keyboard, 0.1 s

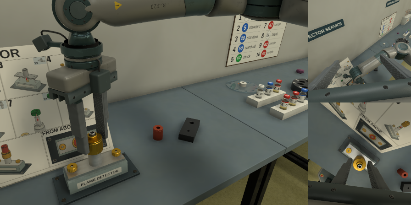R -120 294 390, 0 100 0, 47 -1 88, 49. L -97 -188 319, 13 55 82, 99 -6 -12, 128. Camera 402, 1 46 89, 100 -3 0

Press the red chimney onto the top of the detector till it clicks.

R> r7
